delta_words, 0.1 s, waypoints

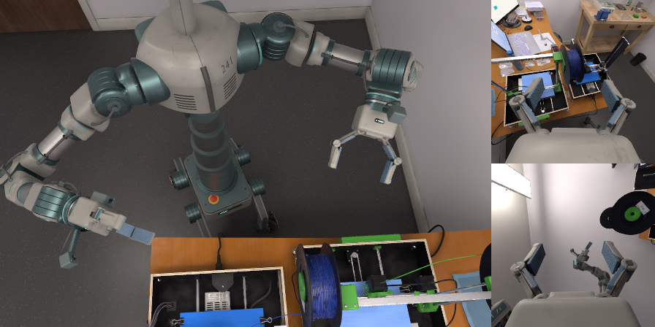R -203 677 171, 91 -25 -34, 25 97 -3, 96. L 216 677 282, -28 46 -84, -96 -13 25, 96. Base. Camera 2009, -1 91 42, 100 1 0

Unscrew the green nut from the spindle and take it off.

R right 24 down 15 near 12 tipaway 8 ccw 5 tipright 3 L left 11 down 15 near 16 tipaway 3 ccw 3 tipright 2 B500501500
